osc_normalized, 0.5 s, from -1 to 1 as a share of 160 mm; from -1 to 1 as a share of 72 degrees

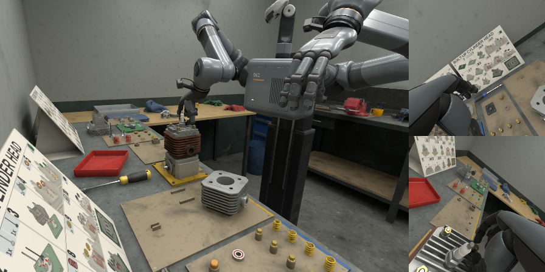R 506 -71 177, 0 -2 -100, -22 -98 2, 7, tips 17 30 108, 25 62 109, 6 44 74, -13 40 66. L 540 373 326, 0 0 -100, -100 0 0, 96, tips 17 13 122, 29 -106 123, 6 -107 125, -18 -107 121. Base. Camera 976 585 379, -62 -73 -29, -77 64 4

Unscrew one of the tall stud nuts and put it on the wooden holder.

[-0.001, 0.002, -0.004, 0.001, 0.001, -0.006, 1.00, -0.001, 0.033, 0.000, -0.003, -0.032, 0.000, 0.000, 0.002, 0.008, 0.000, 0.000, 0.000, 0.000, 0.000, 0.000, 0.000, 0.000, 0.000, -1.00, 0.000, 0.000, 0.000, 0.000, 0.000, 0.000, 0.000, 0.000, 0.000, 0.000, 0.000, 0.000, 0.000, 0.000, 0.000]
